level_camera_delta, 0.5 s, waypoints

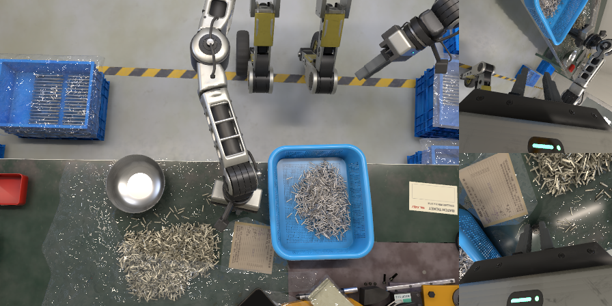R 10 987 52, -6 97 -24, -98 -1 22, 16. L 313 835 355, -62 71 -35, -62 -71 -34, 31. Camera 1022, 0 98 20, 100 0 0

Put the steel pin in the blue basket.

R500505500502500499496 L500500500
